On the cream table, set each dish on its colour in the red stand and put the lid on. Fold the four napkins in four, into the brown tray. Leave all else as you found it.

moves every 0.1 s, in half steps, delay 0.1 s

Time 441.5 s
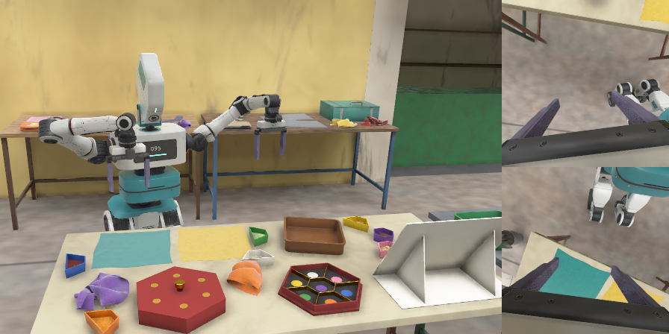C517 R386659669500600500587500550128e312604673 L527650769500600500413500450128e492601833

hold
R500494500 L500494500
R500482500e500482500 L500482500e500482500
R500464500e500464500 L500464500e500464500
R500452500e500456500 L500452500e499454499
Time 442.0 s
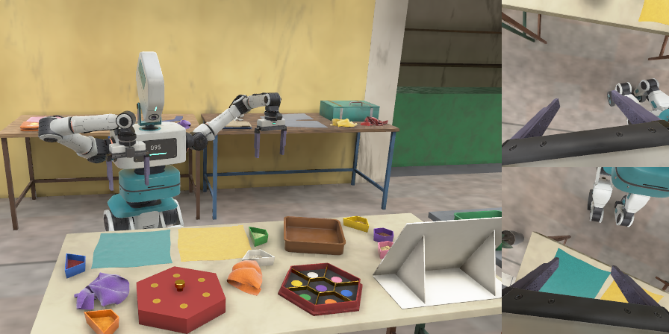C517 R386655669500600500587500550128e312600673 L527646769500600500413500450128e492597833

R500450500e501456501 L500450500e499456499
R500454500e501458501 L500456500e499458499
R500462500e500460500 L500462500e500460500
R500468500e499462499 L500466500e501462501
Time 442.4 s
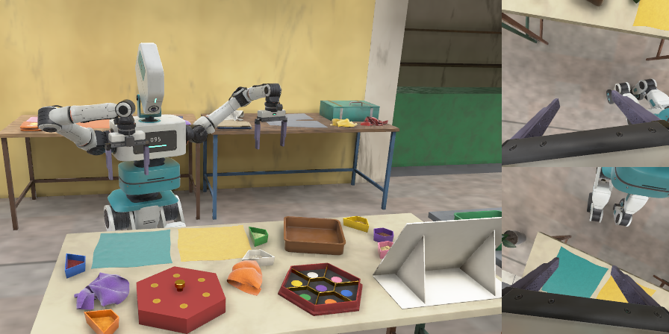C517 R386644669500600500587500550128e312591673 L527636769500600500413500450128e492587832

R500478500e497468497 L500476500e504470504
L500492500
hold
hold
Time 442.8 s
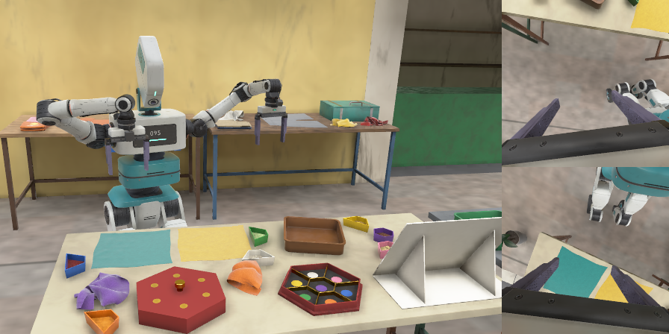C517 R386642669500600500587500550128e312587673 L527633769500600500413500450128e492584833

hold
hold
B501500501
B504500506
B509500514
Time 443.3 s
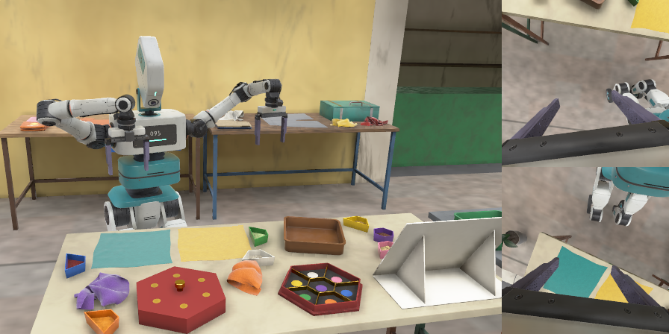C517 R387642669500600500586500550128e313587672 L527633769500600500414500450128e492583833

B514500522
B520501530
L501500501 B525501537
R503500500 B530501544
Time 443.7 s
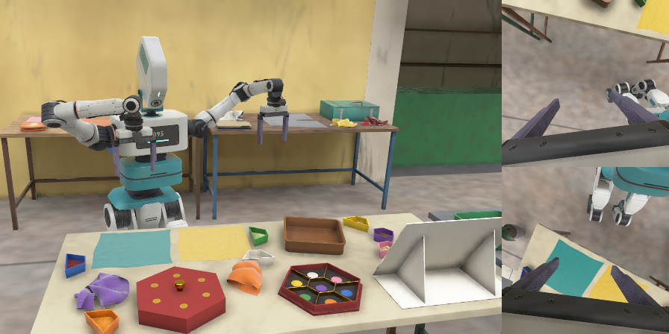C517 R399642664500600500582500557128e327587660 L531633774500600500418500443128e491584836

B534501551
L500500500 B537502557
B541503563
B545503568
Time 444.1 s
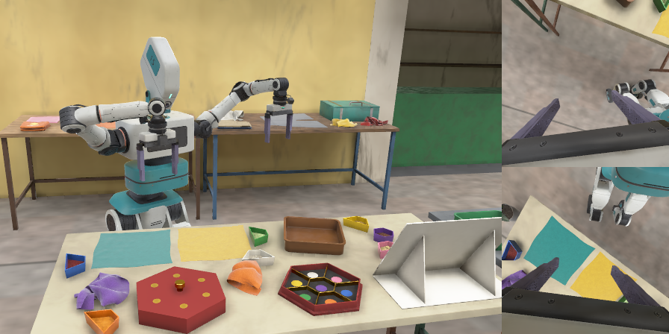C517 R426642656500600500572500569128e358587639 L538633787500600500428500431128e489584841

R503500500 L501502501 B547503572
B549503575
B551504578
B553504580
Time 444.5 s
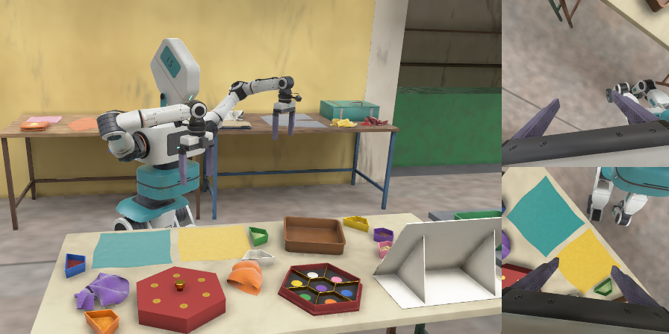C517 R465641653500600500555500584128e403587621 L545633805500600500445500416128e485584848

B554504581
B554504582
B553504582
B552504580
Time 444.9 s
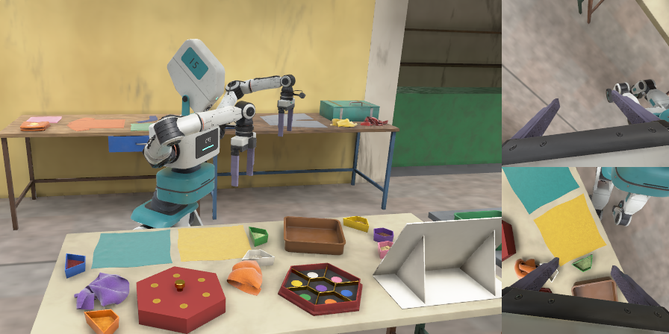C517 R508642659500600500532500595128e457587614 L548633827500600500468500405128e478584853

B551504578
B550504575
B547503572
B544502567
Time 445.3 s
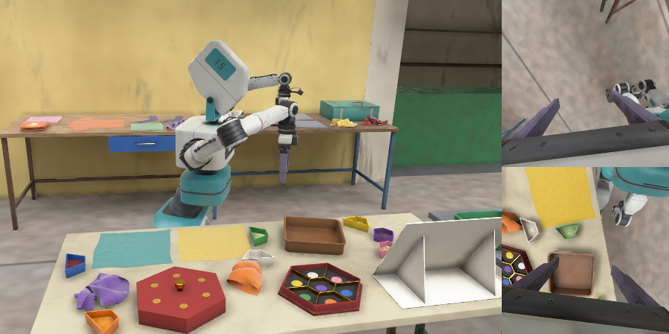C517 R546642676500600500509500600128e506587619 L545633848500600500491500400128e471584857

B541502562
B537502557
L500500500 B533502551
B529501544
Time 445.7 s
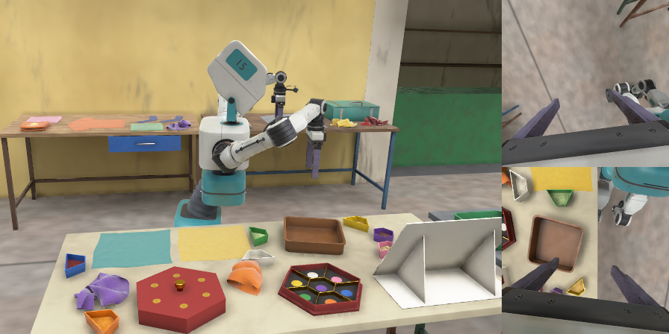C517 R572642694500600500490500600128e542587630 L539633864500600500510500400128e466584859

R499500499 B525501537
B519501529
L500500500 B514500521
B509500514
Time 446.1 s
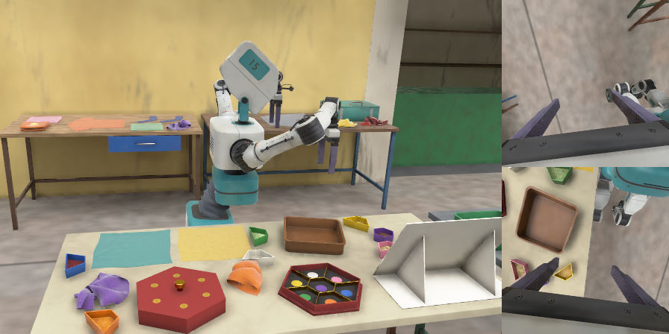C517 R586642707500600500480500598128e560587639 L535633872500600500520500402128e463584859

R499500496 L503498497
hold
R499498499
hold
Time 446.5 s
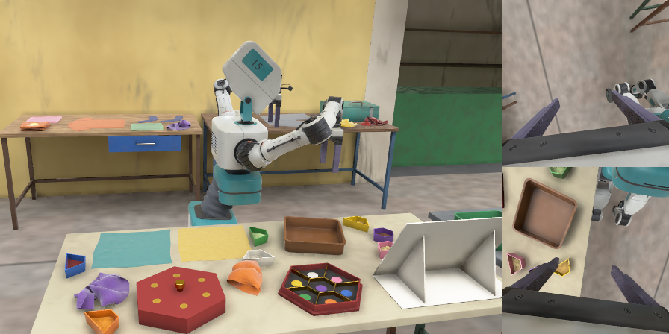C517 R587642709500600500478500598128e561587639 L534633873500600500522500402128e463583859

hold
hold
hold
R507506493500504500500
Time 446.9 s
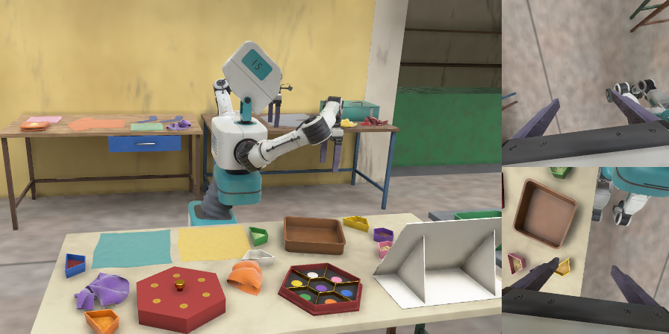C517 R587641709500600500478500598128e561587639 L535633873500600500522500402128e463583859

R518512484500510500496
R534522469500518500500
R547530456500524500492
R554536450500528500500
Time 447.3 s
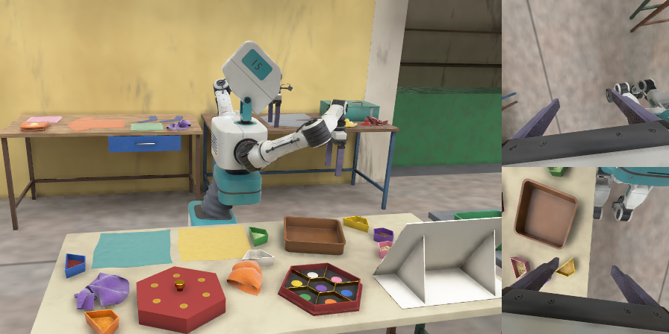C517 R594646703500600500491500600128e561590636 L535633873500600500522500402128e463583859

R556538448500530500489
R557538447500532500500e496518481
R559538446499532499496
R559538446499530499500
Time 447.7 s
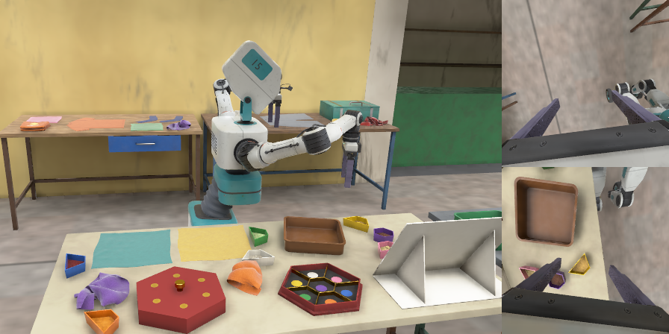C517 R607654691500600500514500599113e561595632 L535633873500600500522500402128e463583859

R557538447500530500497
R559538448499532499500
R559538446499532499496
R557538447500530497500
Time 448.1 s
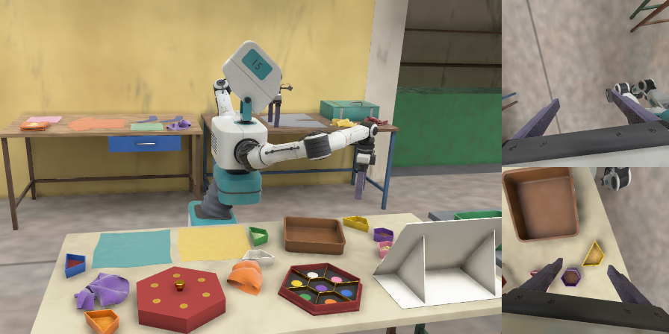C517 R620663679499600500538500593106e563600631 L535633873500600500522500402128e463583859

R557538447500530497497
R557538447499532499500
R559538448499530499500e516510518
R551540455500526500500
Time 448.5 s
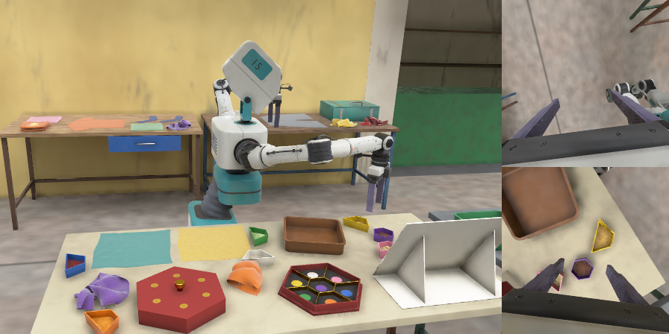C517 R634673666500600500560500580103e566604633 L535633873500600500522500402128e463583859

R542544463500522500500
R526550476499514499500
R513550488500506497497
R504538496
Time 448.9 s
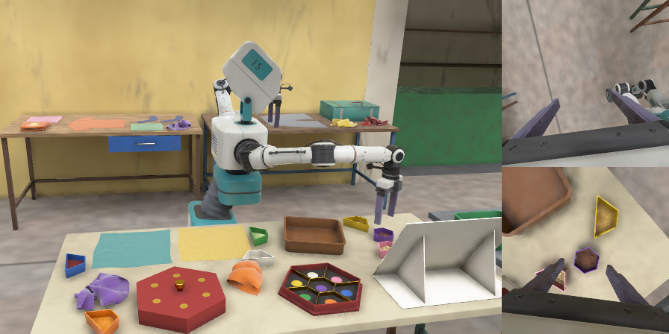C517 R639682662499600500567500574103e569609636 L535633873500600500522500402128e463583859

R500526500
R500512503499500499500
hold
hold
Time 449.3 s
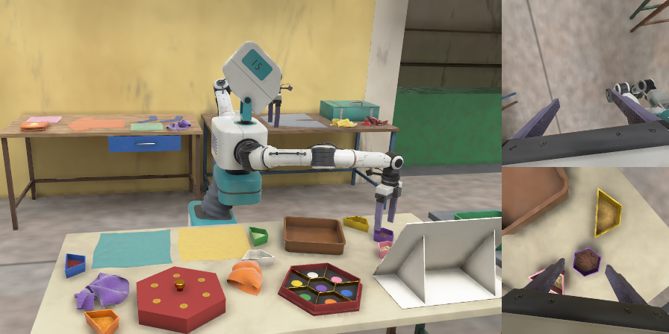C517 R639686662500600500567500574100e569610635 L535633873500600500522500402128e463583859

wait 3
R500506500
R501514499
R501526499
R501534501
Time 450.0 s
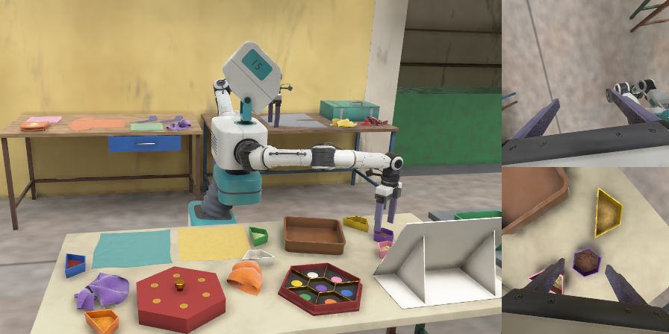C517 R639688661500600500567500574100e569611635 L535633873500600500522500402128e463583859

R503538503
R501538501
R503528500
R503518500
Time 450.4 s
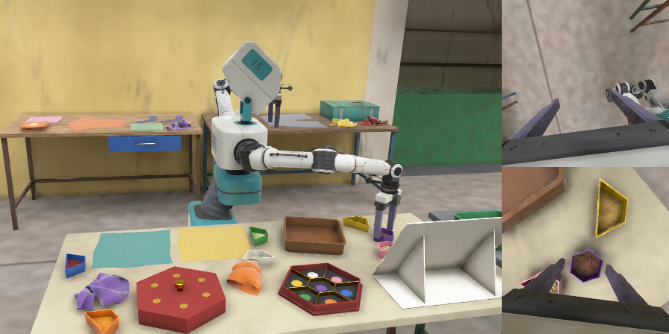C517 R639696662500600500567500574100e570614636 L535633873500600500522500402128e463583859

R501508501
hold
hold
hold
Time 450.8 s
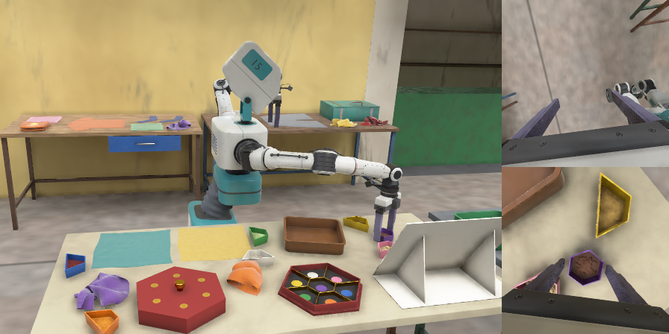C517 R640697662500600500567500574100e570615636 L535633873500600500522500402128e463583859

R500500500501500501495
hold
hold
hold
R500500500499500499495
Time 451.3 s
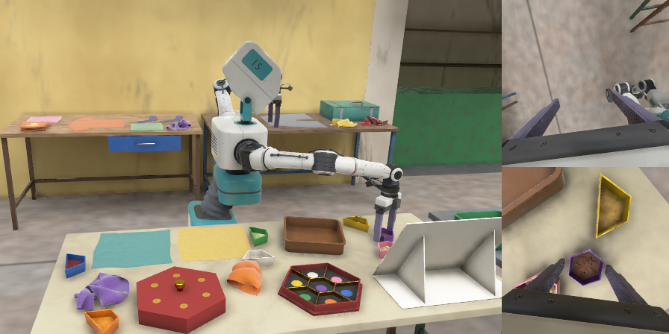C517 R640697662500600501567500574095e571615636 L535633873500600500522500402128e463583859

hold
R499500499500500500495
hold
R500500500500500500495
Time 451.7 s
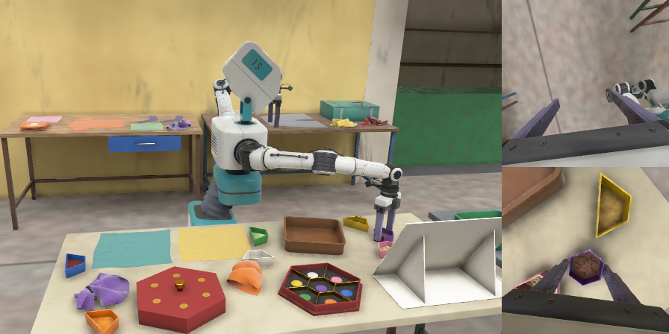C517 R640697662500600500567500574085e570615636 L535633873500600500522500402128e463583859

hold
R500500500500500500495
hold
R500500500500500500495
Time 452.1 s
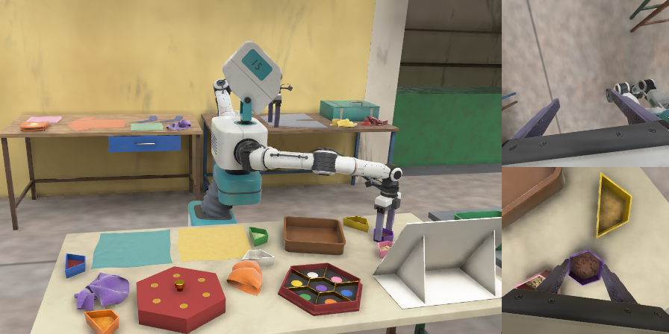C517 R640697662500600500567500574076e570615636 L535633873500600500522500402128e463583859

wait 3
R500490500
R500478500
R501460501
R501446501
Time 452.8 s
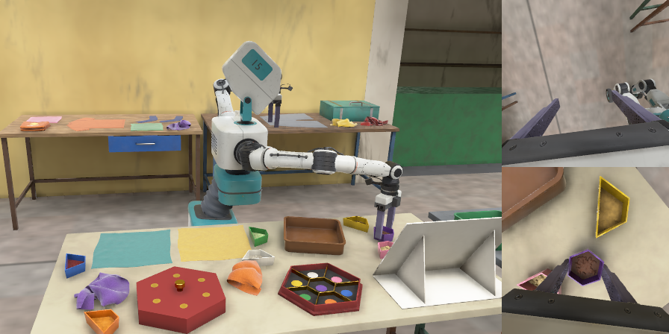C517 R640693662500600500567500574076e570613636 L535633873500600500522500402128e463583859

R500436500499500501500
R497436497500502503500e497470506
R490446490500504503500
R481458474500508500500
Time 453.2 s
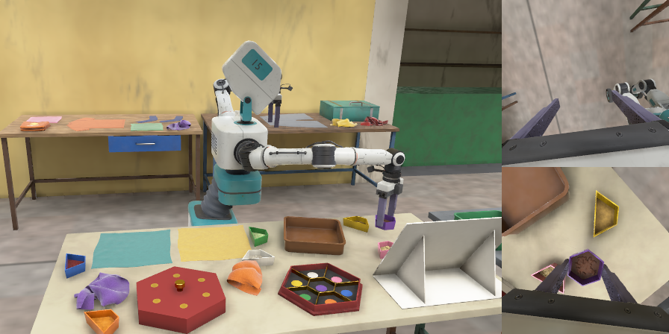C517 R639679661499600500568501573076e569608636 L535633873500600500522500402128e463583859

R468476456500514500500
R455488443500520500500
R449496436500522500500
R446500433500522500500
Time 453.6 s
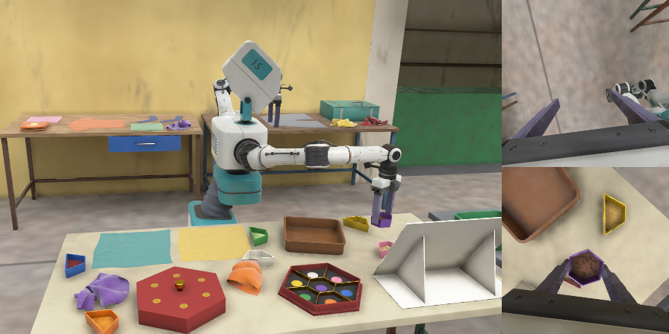C517 R630676649500600500578500563076e559607624 L535633873500600500522500402128e463583859

R446502433499522501500
R447500432500524503500
R447500432500524503500
R446500433500522500500
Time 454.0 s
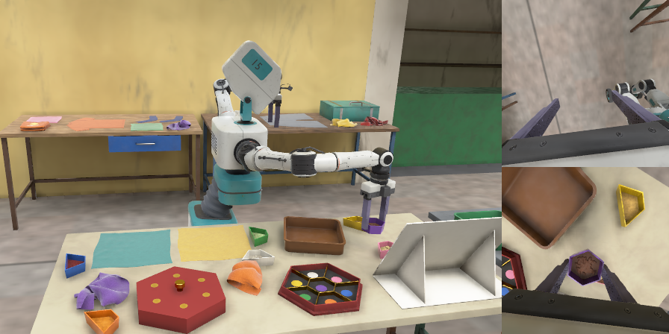C517 R617676632499600500589500546076e547612613 L535633873500600500522500402128e463583859

R447500434500522500500
R449498433499522501500
R447500432499522501500
R446500433499522501500
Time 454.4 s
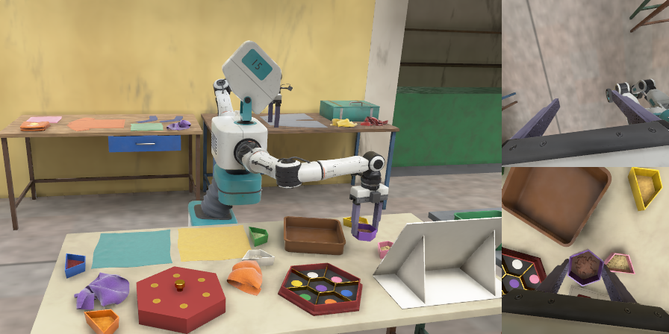C517 R607676619500600500594500533076e534619605 L535633873500600500522500402128e463583859

R447500434500524500500
R449500433499524501500
R447500432499522501500
R446500433499522501500e459542494
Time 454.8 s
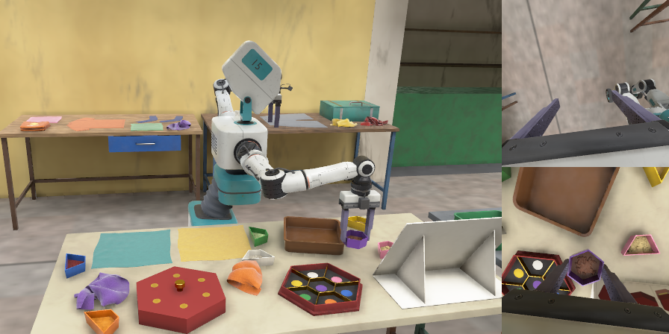C517 R595676604500600500599500516076e522627602 L535633873500600500522500402128e463583859

R446500433500522500500
R449500433500522500500
R449500433499522501500e462516497
R447500434499524501500e461500496
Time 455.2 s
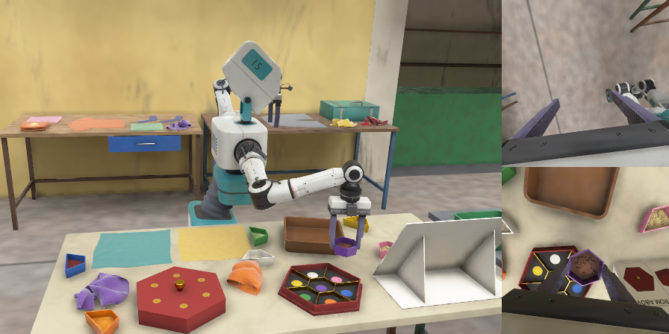C517 R583676590500600500600500498076e514635601 L535633873500600500522500402128e463583859

R446500433499524501500e461490496
R447500432499522501500e462486497
R449500433499522501500e466488499
R451502439499520501500e469484499
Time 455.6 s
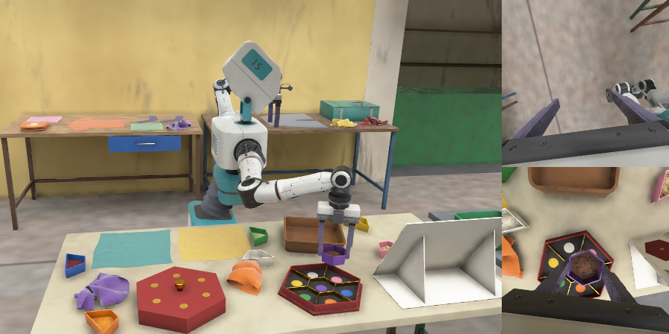C517 R571676575499600500598501481076e505632600 L535633873500600500522500402128e463583859

R461514449500516500500e475486499
R472524464499512499500e477490499
R484536480497508500500
R495542494
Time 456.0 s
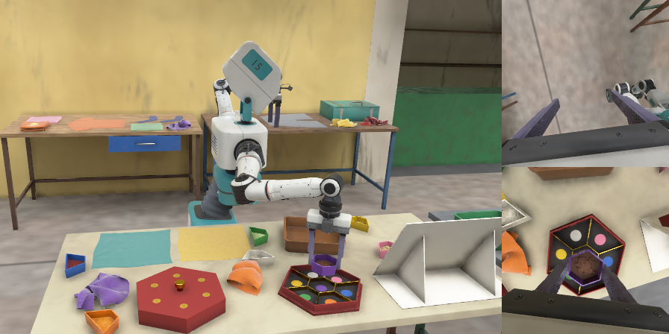C517 R565681566499600500596501471076e500630600 L535633873500600500522500402128e463584859

R500534500500500500500
R500522500
R500510500
hold
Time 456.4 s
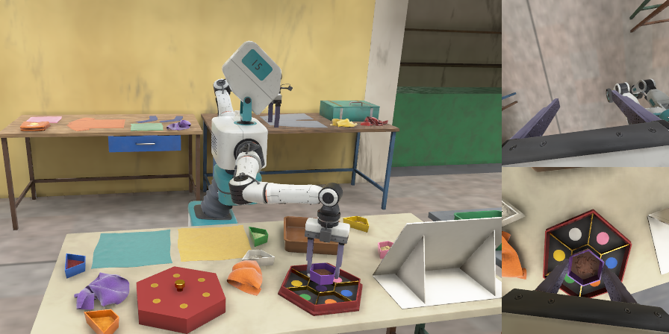C517 R565687566499600500596501471076e499630600 L535633873500600500522500402128e463583859

hold
R500502500
R501508501
R500514503
R499518501501500499500
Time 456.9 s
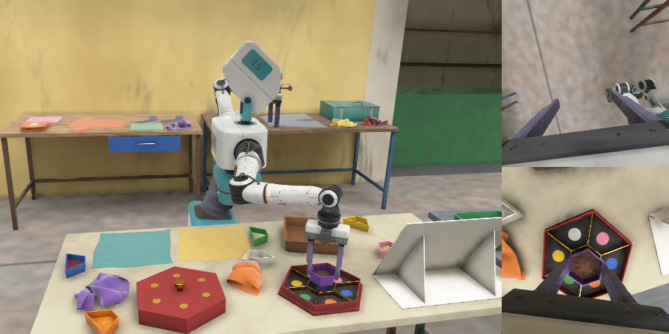C517 R565689566499600500596501471076e499631601 L535633873500600500522500402128e463583859

R499518501
R499518501
R500516500
R500516500
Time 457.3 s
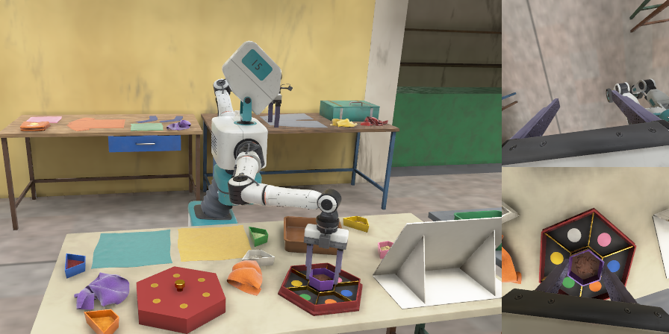C517 R565693567500600500596500471076e498631601 L535633873500600500522500402128e463583859

R500516500
R500514500
R500508500
R500506500
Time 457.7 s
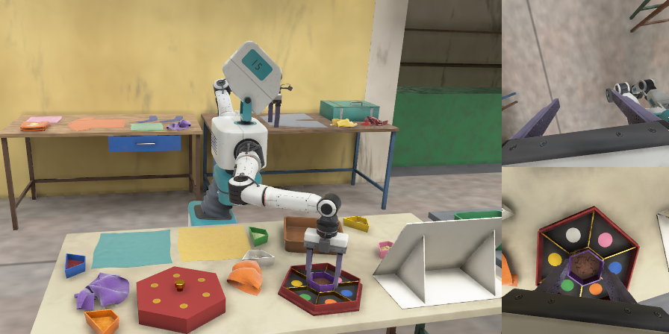C517 R565695567500600500596500471076e498631601 L535633873500600500522500402128e463583859

hold
hold
hold
R500504500500500500520
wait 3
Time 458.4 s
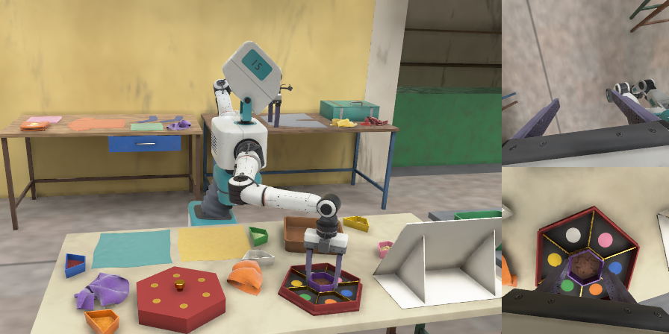C517 R565695567500600500596500471079e498631601 L534633873500600500522500402128e463584859

hold
hold
hold
hold
R500490500
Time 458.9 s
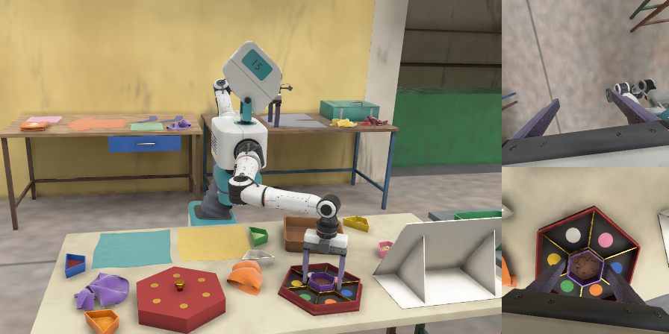C517 R565696567500600500596500471096e498631601 L535633873500600500522500402128e463583859

R500478500
R500462500e507502499
R501448501e506502500
R504446510500498500500e507496499
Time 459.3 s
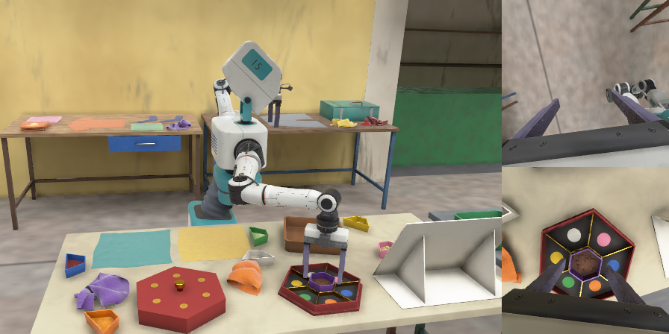C517 R565688567501600500596500471096e498631601 L535633873500600500522500402128e463583859

R509452522500494500495e507496499
R520466542500486500500
R529482563500480500500
R534492578500478500500
